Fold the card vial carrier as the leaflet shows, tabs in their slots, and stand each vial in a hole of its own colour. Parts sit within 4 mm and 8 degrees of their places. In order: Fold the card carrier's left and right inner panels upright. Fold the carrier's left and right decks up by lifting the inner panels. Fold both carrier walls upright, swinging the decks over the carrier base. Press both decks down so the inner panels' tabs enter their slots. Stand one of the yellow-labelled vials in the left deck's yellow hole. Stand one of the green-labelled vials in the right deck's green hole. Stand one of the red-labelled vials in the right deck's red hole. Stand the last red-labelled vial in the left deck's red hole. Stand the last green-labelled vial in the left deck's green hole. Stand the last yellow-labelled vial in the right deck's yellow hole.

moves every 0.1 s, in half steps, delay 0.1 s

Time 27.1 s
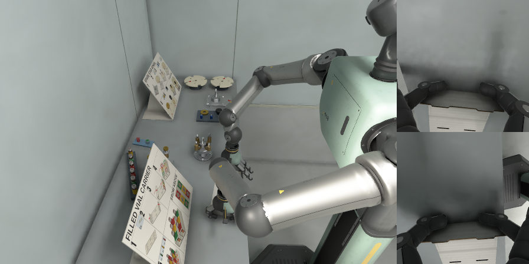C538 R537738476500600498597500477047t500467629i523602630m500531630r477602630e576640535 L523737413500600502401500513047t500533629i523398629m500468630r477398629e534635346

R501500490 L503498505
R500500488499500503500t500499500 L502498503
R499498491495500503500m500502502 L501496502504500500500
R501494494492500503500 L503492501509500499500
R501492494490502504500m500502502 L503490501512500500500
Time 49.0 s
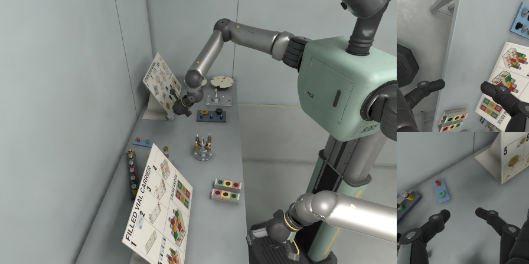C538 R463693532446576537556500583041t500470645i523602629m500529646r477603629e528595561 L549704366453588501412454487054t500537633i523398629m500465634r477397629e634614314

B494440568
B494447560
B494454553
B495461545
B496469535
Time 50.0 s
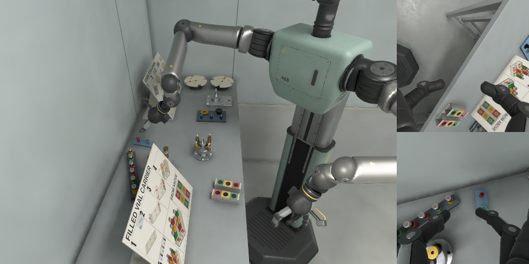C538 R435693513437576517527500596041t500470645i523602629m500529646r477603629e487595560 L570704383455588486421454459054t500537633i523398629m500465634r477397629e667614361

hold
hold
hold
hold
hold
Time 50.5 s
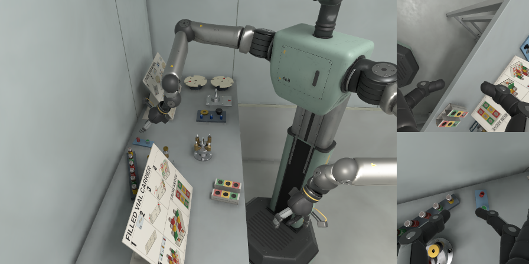C538 R436693512437576517527500596041t500470645i523602629m500529646r477603629e488595560 L570704383455588486421454459054t500537633i523398629m500465634r477397629e667614361

hold
R487500494500504500500e496510487
R467504488498510498500e490520474
R448522481497520493500
R433538477495528491500
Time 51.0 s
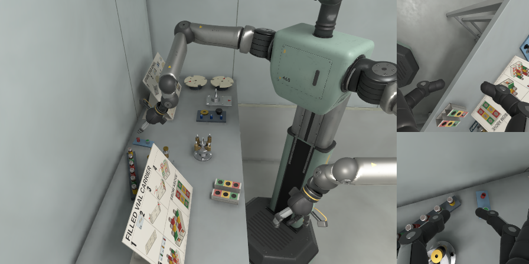C538 R431695511439577520532500595041t500470645i523602629m500529646r477603629e486598555 L570704383455588486421454459054t500537633i523398629m500465634r477397629e667614361

R434554473495532491500
R445564477497530493500
R464564486497522495500
R481556495496514497500
R492540501498508500500
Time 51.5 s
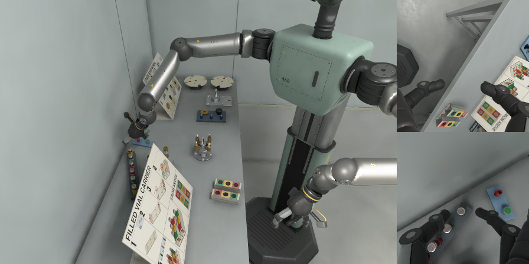C538 R416711504452582532555500584041t500470645i523602629m500529646r477602629e484610532 L570704382455588486421454459054t500537633i523398629m500465634r477397629e667614361

R500526502
R502512502
hold
hold
R502498502
hold
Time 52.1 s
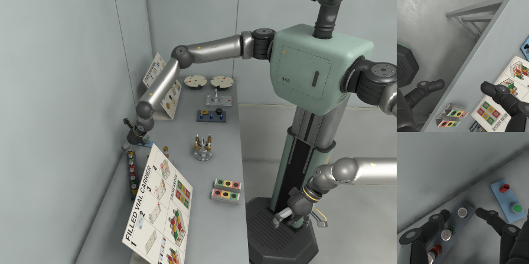C538 R416716504452582533557500582041t500470645i523602629m500529646r477602629e485613530 L570704382455588486421454459054t500537633i523398629m500465634r477397629e667614361

hold
hold
R502498502
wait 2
R500508502t500503500m500497500
R500518502t500507500m500494500
R502518500t500510500m500490500
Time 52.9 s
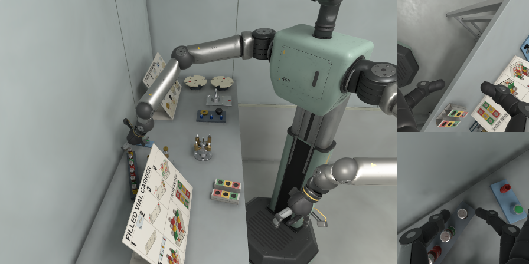C538 R415718505452582533557500582039t500471645i523602629m500528646r477602629e485613530 L570704382455588486421454459054t500537633i523398629m500465634r477397629e667614361

R502514502t500512500m500489500
R502512502t500512500m500489500
R502510502t500503499m500496499
R502504500t500507498i500496503m500490497r500498502
Rt500510496i500494505m500484493r500495505
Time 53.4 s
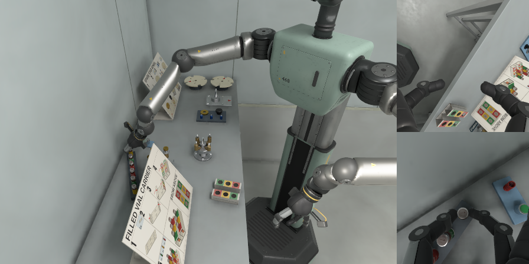C538 R415722505452582533557500582016t500482645i523602629m500516646r477602629e485616528 L570704382455588486421454459054t500537633i523398629m500465634r477397629e667614361

Rt500512495i500494505m500482492r500492507
Rt500512495i500494505m500483493r500493506
R502496502i500494505r500494505
R502480502i500493505r500494504
R504460503500498500500i500493504r500495504
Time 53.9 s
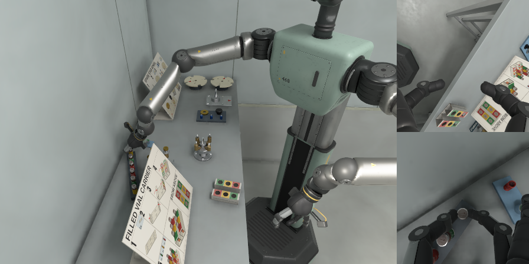C538 R415722505452582533557500582013t500484644i523594637m500514645r477594637e485617528 L570704382455588486421454459054t500537633i523398629m500465634r477397629e667614361

R511438506500488500500i500493504
R527426511500476498500i500493504r500496503
R551418513500466500500i500493504r500497502e501446604
R571416512500460500500i500493503r500499501e513456616
R589422503500456500500e521460605
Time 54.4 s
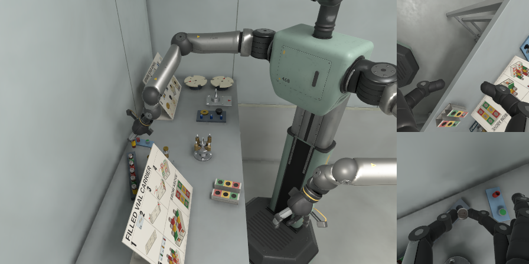C538 R423703506447582522538500592013t500484644i523583643m500514645r477588641e484604546 L570704382455588486421454459054t500537633i523398629m500465634r477397629e667614361

R603430489500456500500i500496502e522468585
R612446472500458500500
R617458457500458498500
R617472445502460498500e502482498
R612484438502464500500e488480463
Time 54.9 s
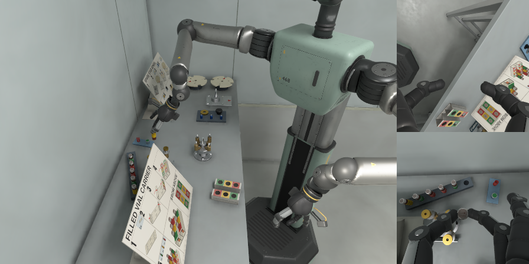C538 R452687500442582499498500600013t500484644i523578645m500514645r477588641e490597568 L570704383455588486421454459054t500537633i523398629m500465634r477397629e667614361

R609494429500468500500
R606504425500470498500
R603512420500470498500
R597516417500472500500e483488375
R597522417500476500500e493476349
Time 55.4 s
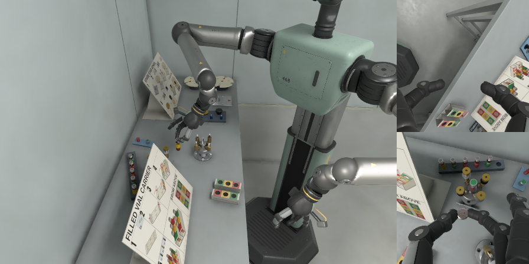C538 R483688477446582481466500594013t500484644i523578645m500514645r477588641e484593542 L570704382455588486421454459054t500537633i523398629m500465634r477397629e667614361

R597524417500478500500e507482337
R595530419500478498500e525486338
R595534419500478498500e538498346
R592536422500480500500e553504355
R592540424500482500500e561518368
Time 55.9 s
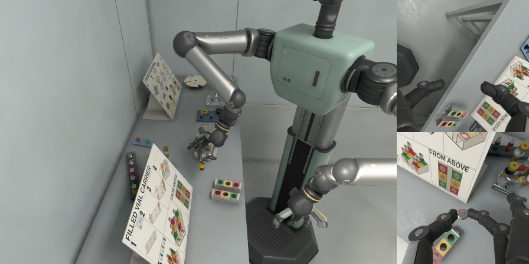C538 R507696456450582471449500586013t500484644i523578645m500514645r477588641e490590506 L570704382455588486421454459054t500537633i523398629m500465634r477397629e667614361

R589542430500482500500e558536394
R581542439500484500500
R564540458498486500500
R545538475498486500500
R522534490
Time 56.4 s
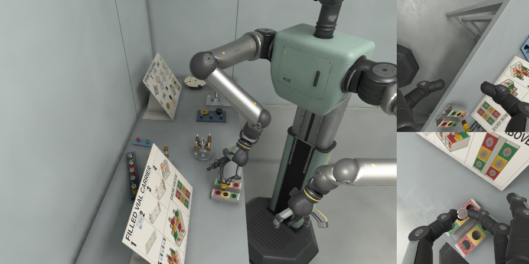C538 R528708439455582464437500578013t500484644i523578645m500514645r477588641e505600478 L571704382455588486421454459054t500537633i523398629m500465634r477397629e667614361

R508528499
R502514502
hold
hold
hold
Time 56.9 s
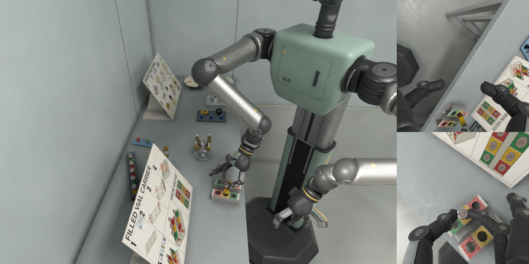C538 R530713438456582463435500576013t500484644i523578645m500514645r477588641e507605477 L570704382455588486421454459054t500537633i523398629m500465634r477397629e667614361

R499500506
R498502510
R500506510
R501512506
R499518504
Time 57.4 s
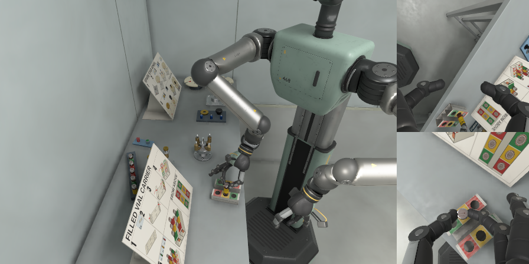C538 R530714439456582463435500576013t500484644i523578645m500514645r477588641e507606477 L570704382455588486421454459054t500537633i523398629m500465634r477397629e667614361

R501522504
R501526504
R502528502
R502524502
R500516502e492522513
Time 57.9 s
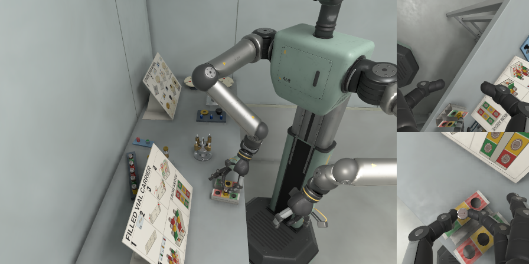C538 R530722439456582463435500576013t500484644i523578645m500514645r477588641e507612477 L570704382455588486421454459054t500537633i523398629m500465634r477397629e667614361

R501506504
R501504506
hold
hold
Rt500508497m500487495
Rt500503499m500496499
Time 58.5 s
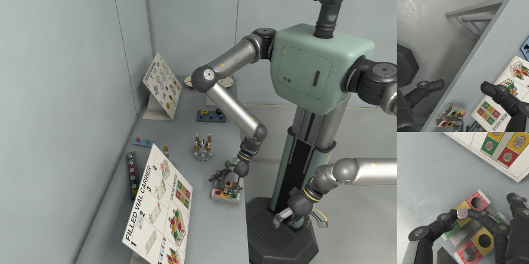C538 R530723439456581462435500576012t500484644i523578645m500514645r477588641e506614479 L570704382455588486421454459054t500537633i523398629m500465634r477397629e667614361

Rt500499500m500501500
hold
Rt500499500
Rt500499500m500500499
Rt500497500m500502500
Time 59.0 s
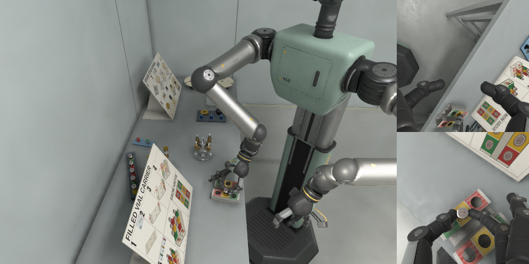C538 R530723439456582463435500576016t500482644i523578645m500516646r477588641e506614479 L570704382455588486421454459054t500537633i523398629m500465634r477397629e667614361

Rt500492500i500508496m500508500r500505497
Rt500488500i500514492m500512501r500507495
Ri500517489r500506496
Rt500493501i500515490r500510492
Ri500511492
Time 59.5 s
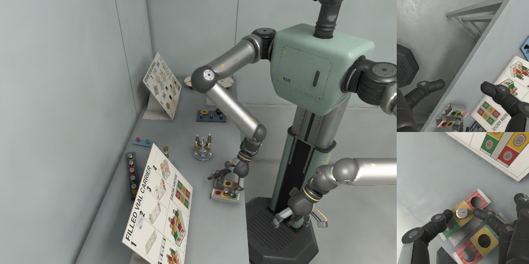C538 R530723439456582463435500576035t500473644i523589639m500526646r477593637e506614479 L570704382455588486421454459054t500537633i523398629m500465634r477397629e667614361

Ri500507495r500507494
Ri500505496r500504496
R502494502
R502480502
R499464504i500501499
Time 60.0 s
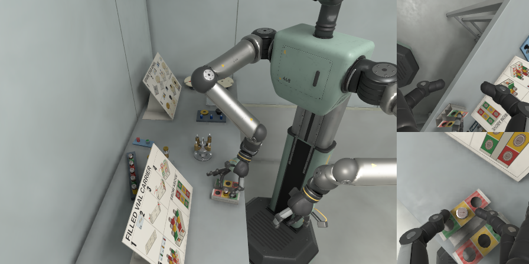C538 R530723439456582463435500576041t500469645i523601630m500528646r477601630e506614479 L570704382455588486421454459054t500537633i523398629m500465634r477397629e667614361

R489456506500504500500
R474452512500508500500
R443452527500514500500
R417454545500516500500
R405456557500518500500
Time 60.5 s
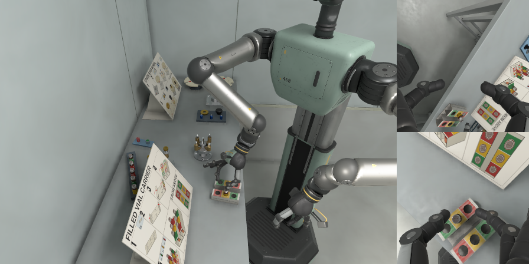C538 R523712442454582466440500580041t500469645i523602629m500528646r477602629e501605483 L571704382455588486421454459054t500537633i523398629m500465634r477397629e667614361

R402460567500520500500
R403462571500522500500
R406464575500522500500e458478629
R410468578500524500500e468488630
R407472580500526500500e480490620
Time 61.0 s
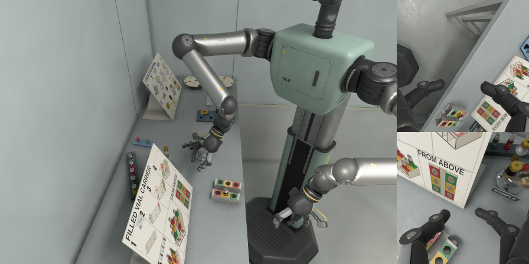C538 R496701459448582475456500590041t500469645i523602629m500528646r477602629e487594513 L570704382455588486421454459054t500537633i523398629m500465634r477397629e667614361

R403474579500528500500e488504622
R406480577500528500500
R402486579500532502500
R398490574500534502500
R394498565500536500500e507520556
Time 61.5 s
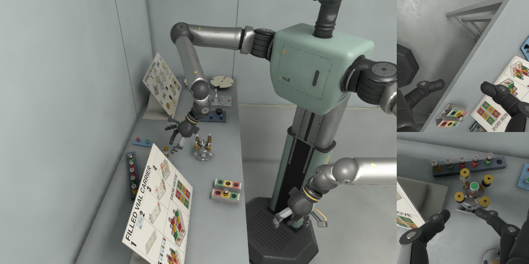C538 R469695481444582490482500598041t500469645i523602629m500528646r477602629e484593544 L570704383455588486421454459054t500537633i523398629m500465634r477397629e667614361

R391506555500538500500
R387518544500540500500
R386530529500542502500
R390544512500544502500
R399552497500542502500
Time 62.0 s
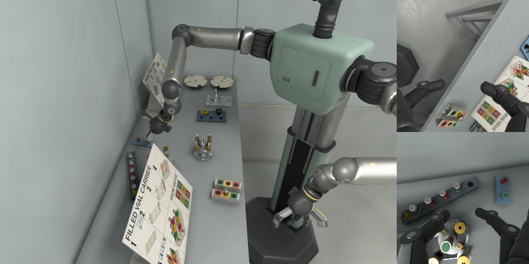C538 R437699495444582511519500598041t500469645i523602629m500528646r477602629e485598549 L570704383455588486421454459054t500537633i523398629m500465634r477397629e667614361

R423556489500536500500
R447556487500530502500
R477546490500518502500
R497532495500508502500
R502516500
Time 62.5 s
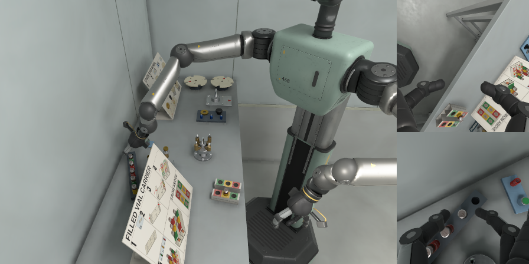C538 R418714493450582528548500588041t500469645i523602629m500528646r477602629e485611526 L570704382455588486421454459054t500537633i523398629m500465634r477397629e667614361

R504504501
R502500500500500500500
hold
hold
hold
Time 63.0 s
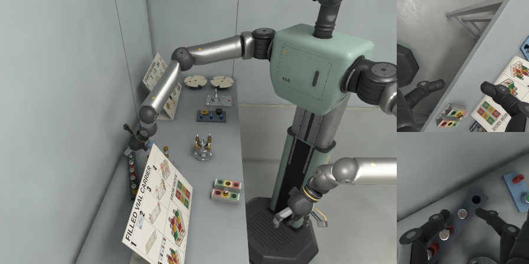C538 R418716493450582528549500587041t500469645i523602629m500528646r477602629e485613524 L570704382455588486421454459054t500537633i523398629m500465634r477397629e667614361

hold
R504508503t500504500m500497500
R504518501t500507500m500494500
R504520501t500511500m500490500
R502514500t500512500m500489500
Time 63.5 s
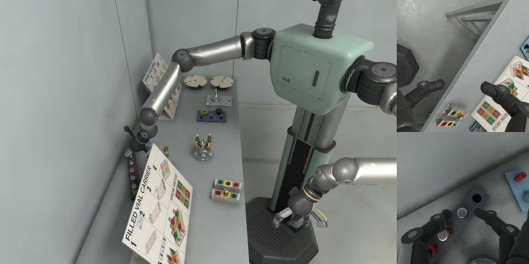C538 R419720493450582528549500587031t500475645i523602629m500523646r477602629e486615523 L570704382455588486421454459054t500537633i523398629m500465634r477397629e667614361

R502512502t500512500m500489500
R502510502t500504499i500499501m500495499r500499501
R502506502t500501500i500501500m500499500r500501500
Rt500504498i500499501m500494498r500500501
Rt500509497i500496503m500487496r500495504
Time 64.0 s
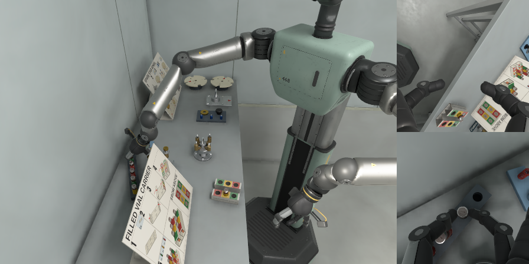C538 R419722493450582528549500587016t500482645i523603629m500516646r477603629e486617522 L570704382455588486421454459054t500537633i523398629m500465634r477397629e667614361

Rt500514495i500493506m500481492r500494505
R502494500t500513495i500493506r500491507
R502480500t500513495i500495504m500482492r500495504
R504460503i500496503r500497502
R507438505500494500500i500496503r500499501
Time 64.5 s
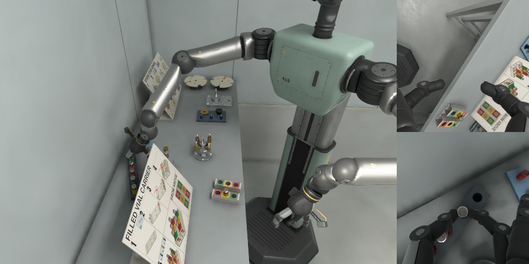C538 R419719493450582528549500587012t500484645i523593637m500514646r477590639e486616523 L570704382455588486421454459054t500537633i523398629m500465634r477397629e667614361

R514420511500488500500
R534406518500478500500i500498501r500498501
R558398526500470500500e499426599
R584410528500464500500e510438609
R603428526500458500500i500497502r500497502e518458609
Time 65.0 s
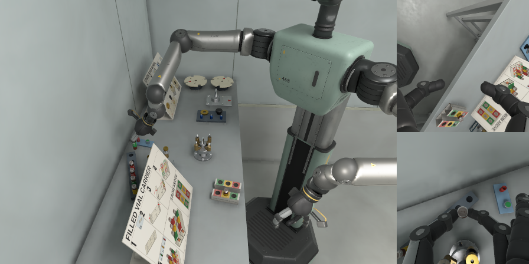C538 R428696496445582518531500595012t500484645i523589640m500514646r477588640e484600541 L570704382455588486421454459054t500537633i523398629m500465634r477397629e667614361

R616450511500456498500i500495503r500496502
R625468495502456498500
R622486474502458500500i500498501
R620502459500460500500i500498501r500497501
R615512446500464498500r500496502e488500462
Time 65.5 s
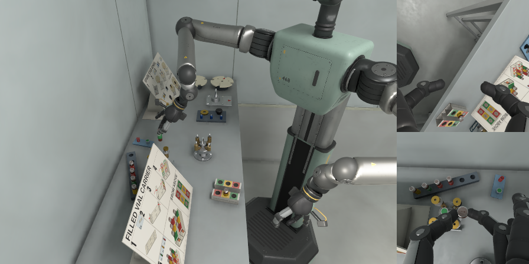C538 R460686495442581495491500600012t500484645i523584642m500514646r477584643e488594563 L570704383455588486421454459054t500537633i523398629m500465634r477397629e667614361

R612518440500466498500e479500430
R607524433500466500500i500498501r500496502e478502405
R605528431500468500500e481512387
R601530430500472500500e489518370
R601534428500474498500e499514350
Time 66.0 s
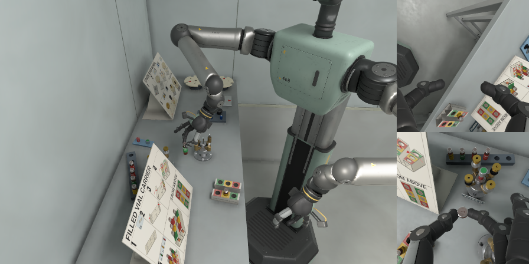C538 R490692477447582477460500592012t500484645i523582643m500514646r477579645e484595543 L570704382455588486421454459054t500537633i523398629m500465634r477397629e667614361

R599536430500476498500e516510343
R600538434500476500500e530522345
R599542444500478500500e549516344
R589542454500482500500e566504359
R568540469500484500500e551514403
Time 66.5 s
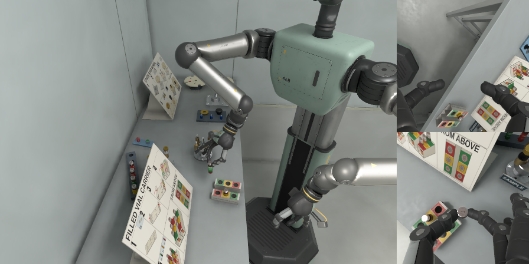C538 R519705458454582466440499580012t500484645i523582644m500514646r477578645e496599492 L570704382455588486421454459054t500537633i523398629m500465634r477397629e667614361

R545536483500486500500e527528458
R523534496e508532487
R508526503e500524500
R501516504e497512504
Re495502503
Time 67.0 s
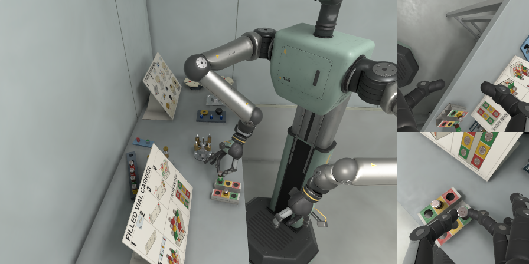C538 R525713455456582463435499576012t500484645i523582644m500514646r477578645e500605485 L570704382455588486421454459054t500537633i523398629m500465634r477397629e666614361

hold
hold
R501498508
R502500512
R502504511
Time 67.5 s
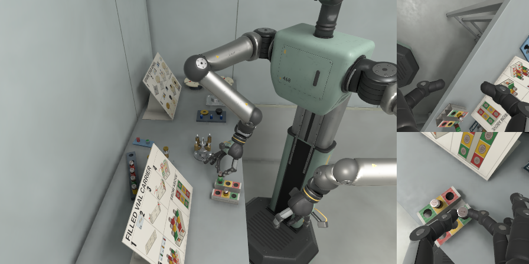C538 R525713456456582463435499576012t500484645i523582644m500514646r477578645e500606486 L570704382455588486421454459054t500537633i523398629m500465634r477397629e667614361

R503510505
R502512502
R502514502
R500518502
R502524502
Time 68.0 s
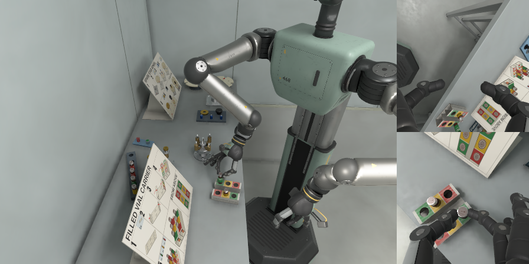C538 R525717456456582463435499576012t500484645i523582644m500514646r477578645e500608486 L570704382455588486421454459054t500537633i523398629m500465634r477397629e667614361

R502524502
R502522502e491524519
R500518502e486524524
R501514504e488520520
R501506504e494510511
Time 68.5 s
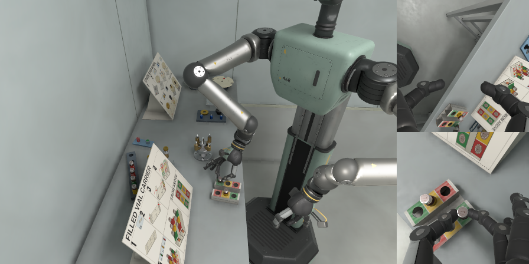C538 R525723456456582463435500576012t500485644i523582644m500514646r477578645e498615490 L570704382455588486421454459054t500537633i523398629m500465634r477397629e667614361

hold
hold
hold
Rt500509497i500499500m500486495e494506509
R501502504t500503499m500495498e491510515
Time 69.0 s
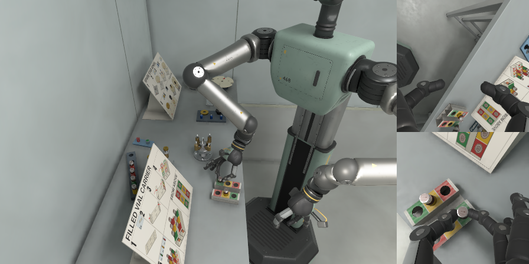C538 R525723456456582463435500576012t500485644i523582644m500514646r477578645e497616491 L570704382455588486421454459054t500537633i523398629m500465634r477397629e667614361

R501500504t500499500i500501500m500501500e491510517
R499496504i500501500e489508516
R500484502t500499500e490498509
R500470502t500499500m500501500
R493456505t500497500m500502500
